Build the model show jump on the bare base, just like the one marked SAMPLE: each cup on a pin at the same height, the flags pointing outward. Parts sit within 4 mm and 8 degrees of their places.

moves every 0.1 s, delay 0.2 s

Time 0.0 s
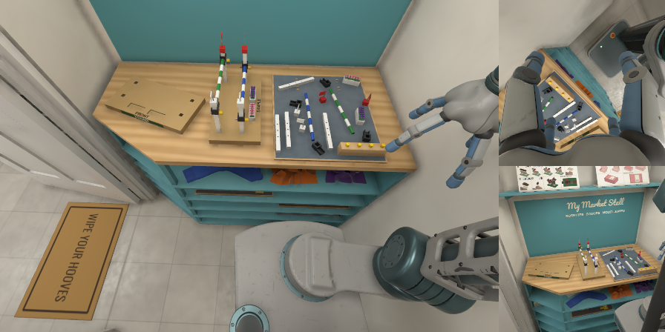C561 R601604321500600500400500495160t500407658i593500658m500593658r407500658e577548257

hold
R499500501
R495500507500503500500
R489500516500507500500
R481500526500511500500
R473500534500515500500
R464500540500519500500
R455500543500521500500
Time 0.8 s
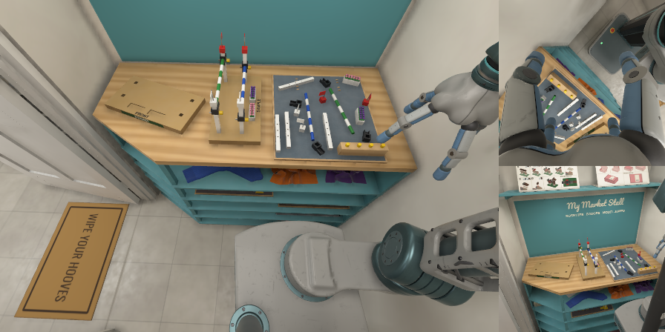C561 R595604330500600500400500507160t500407658i593500658m500593658r407500658e578548263

R447500542500523500500e493500536
R442501538500523500500e488500536
R440501533501523500500
R441501526501522500500
R445501520501520500500
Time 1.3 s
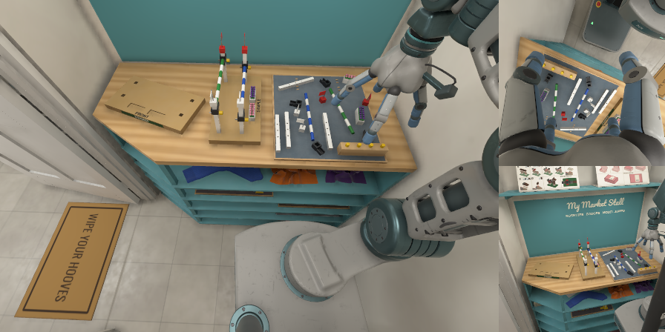C561 R572604349500600499410500543160t500407658i593500658m500593658r407500658e575548278

R452502514500516500500
R463501508500512500500
R476500504501508500500
R489500502
R497500501500501500500
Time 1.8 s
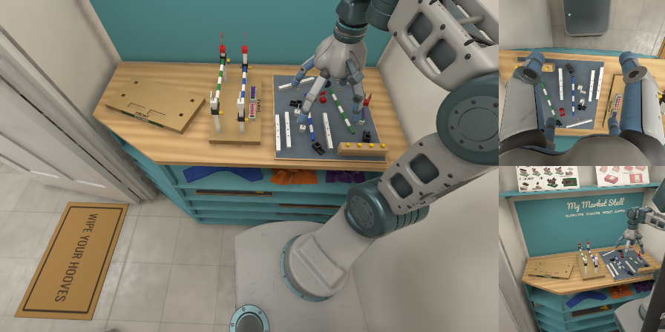C561 R544604359500600500431501572160t500407658i593500658m500593658r407500658e568548292

R500499500
hold
hold
B500500502
B499500510
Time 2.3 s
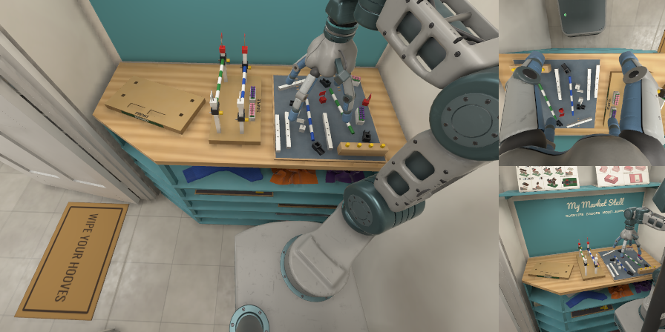C561 R542604360500600500432500573160t500407658i593500658m500593658r407500658e568548293

B498500521
B498500532
B497500541
B496500549
R499500499 B495500557
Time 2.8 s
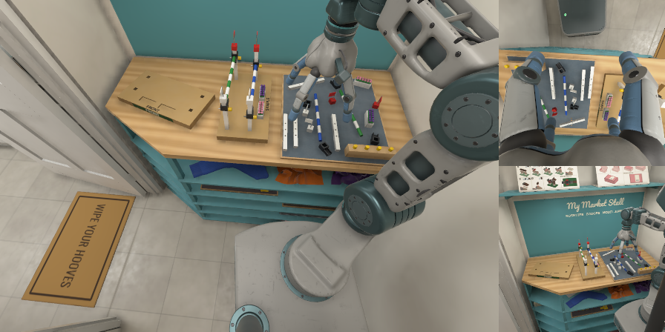C561 R542604360500600500432500573160t500407658i593500658m500593658r407500658e568548293

B495500564
R499500500500499500500 B495500570
B494500574
B494500576
B494500578
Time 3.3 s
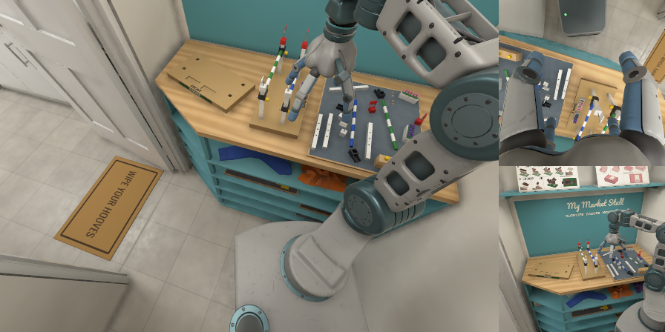C561 R542604359500600500431500573160t500407658i593500658m500593658r407500658e568548293

B494499579
B494499578
B494500574
B494500569
B495500564
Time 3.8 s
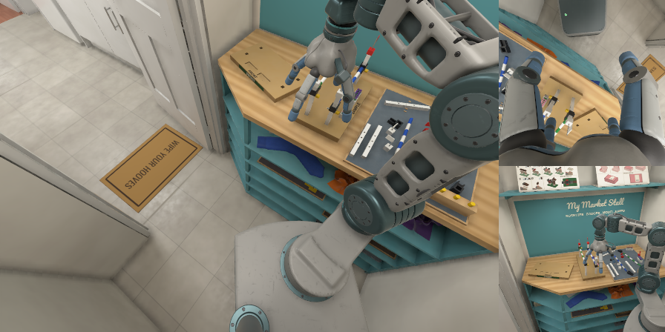C561 R542604359500600500431500573160t500407658i593500658m500593658r407500658e568548293

B495500557
B496500549
R501500500 B497500540
B498500531
B498500520
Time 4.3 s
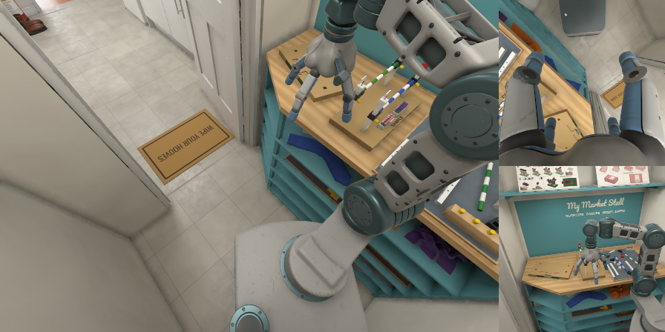C561 R542604360500600500431500573160t500407658i593500658m500593658r407500658e568548293

B499500510
R501500500500501500500 B500500500
R501500500 B503500490
B506500479
R501500500 B509500468
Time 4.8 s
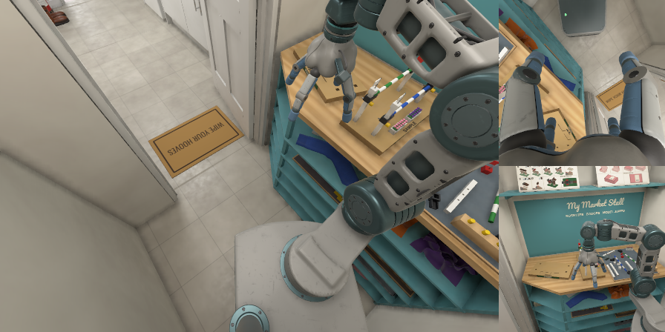C561 R542604360500600500432500573160t500407658i593500658m500593658r407500658e567548293

B512499459
B515499451
R501500501 B517499445
B519499439
B521499433
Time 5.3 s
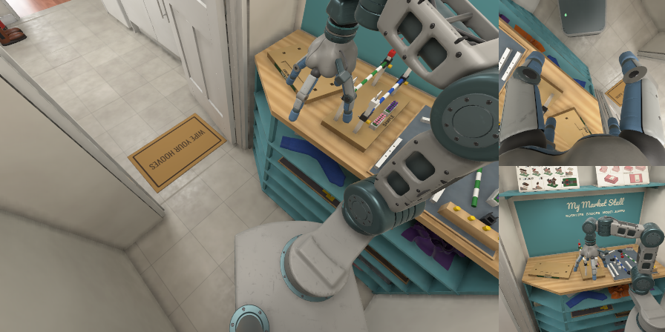C561 R542604359500600500432500573160t500407658i593500658m500593658r407500658e567548292

B523498428
B524498424
R501500500 B525498422
B525498422
B525498422
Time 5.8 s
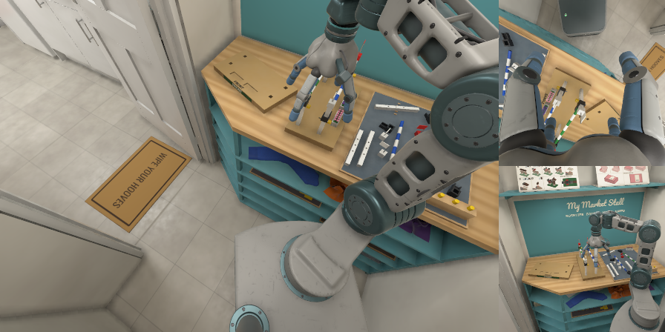C561 R542604359500600500432500573160t500407658i593500658m500593658r407500658e568548293

B524498423
B523498426
B522498430
B521498435
B519499441
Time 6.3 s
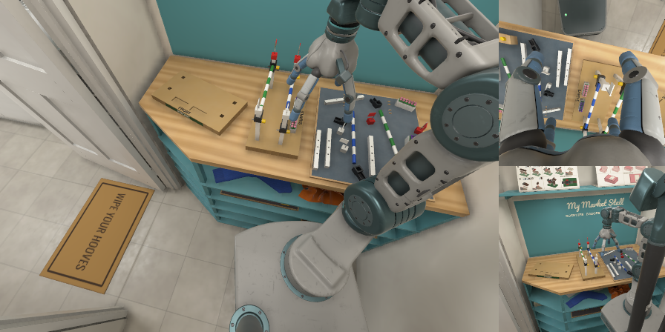C561 R542604359500600500432500573160t500407658i593500658m500593658r407500658e568548293

B517499448
B514499455
R499500500 B512499463
B509499473
B506499482
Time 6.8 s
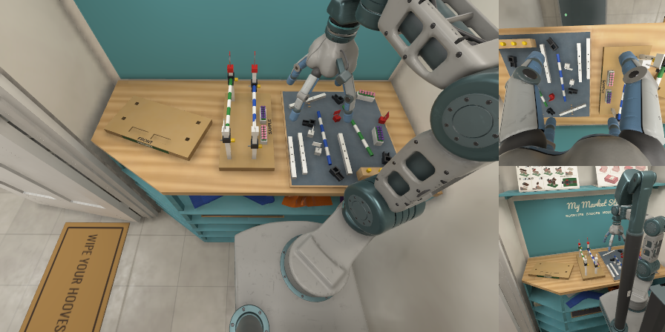C561 R542604359500600500432500573160t500407658i593500658m500593658r407500658e568548293

B502499491
R499499499
hold
hold
hold
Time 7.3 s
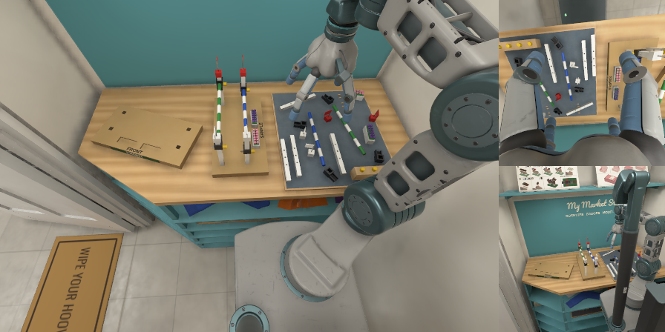C561 R542604359500600500432500573160t500407658i593500658m500593658r407500658e568548293

hold
R509505502500503500500t500508500i492500500m500492500r508500500 B500500500
R520511505500507500500t500512500i488500500m500488500r512500500
R533518509500512500500t500511500i489500500m500489500r511500500
R543523512500514500500t500511499i490500499m500490499r510500499
R549526513500507500500t500511500i489500500m500489500r511500500
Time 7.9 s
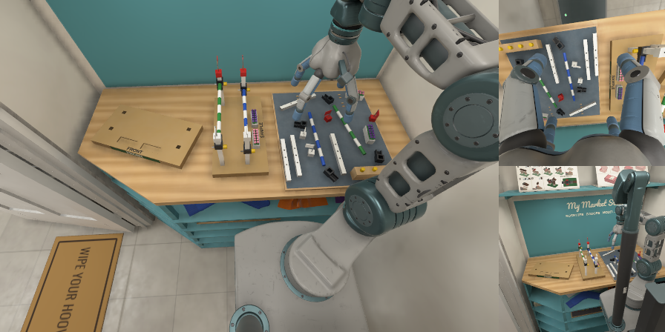C561 R548607361500600500437500578150t500416658i585500658m500585658r415500658e569548292

R551527513500497500500t500511500i489500500m500489500r511500500
R548525512501480500500t500512500i488500500m500488500r511500500
R542523511501465500500t500511500i489500500m500489500r511500500
R538521510501458499500t500511500i489500500m500489500r511500500
R536520510501456499500t500512500i489500500m500489500r511500500
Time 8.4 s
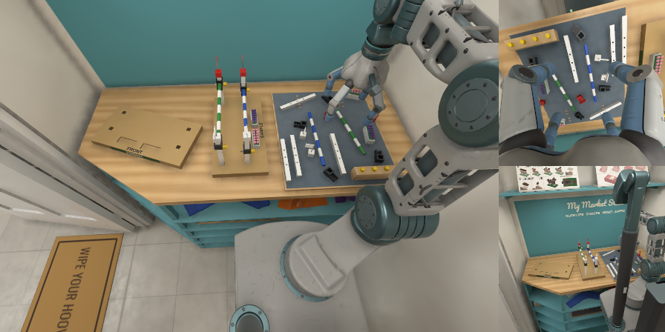C561 R573621367499600499430500571117t500433658i569500658m500569658r430500658e574549297

R536519510501456499500t500512500i489500500m500489500r511500500
R536519510501456499500t500512500i489500500m500489500r511500500
R536519510501455499500t500512500i488500500m500488500r512500500
R535521510500456499500t500512500i488500500m500488500r512500500
R533526510500458500500t500506500i488500500m500488500r512500500e517514515
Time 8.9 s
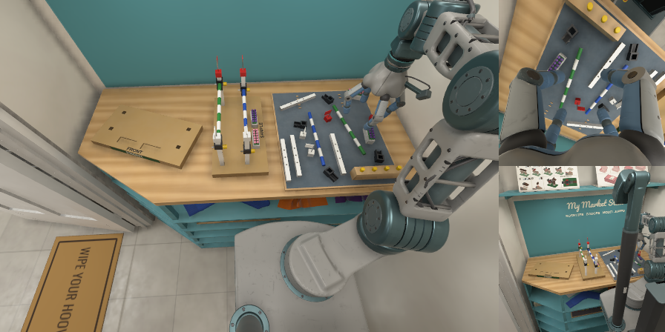C561 R593632373500600500400500499084t500451658i554500658m500554658r446500658e580552304

R530532509501461500500t500506500i489500500m500489500r511500500
R523535506501472499500i494500500m500494500r506500500
R514534504501484499500t500502499i497500499m500497499r503500499
R506524503501492499500t500506499i493500498m500493498r507500498
R502513501t500501500i498500500m500499500r502500500
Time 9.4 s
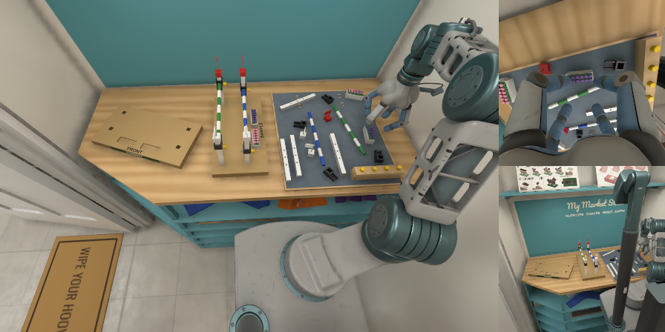C561 R608648377500600499421500439058t500462658i539500658m500539658r461500658e588560313

R499505500
R499501500i502500501m500502501
hold
Rt500499500
hold
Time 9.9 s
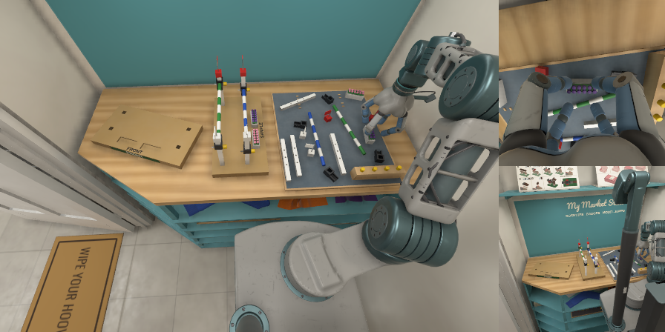C561 R609653377500600500423500436056t500463658i537500658m500537658r463500658e589560313

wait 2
R500506500
R499512500
R499518500
R499521500
R500516500
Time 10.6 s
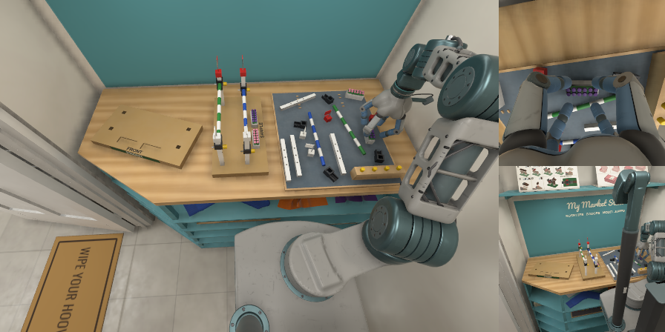C561 R609658377500600500423501436056t500462657i537500658m500537658r463500658e589562315

R500509500
hold
hold
hold
Rt500505500i495500500m500495500r506500500
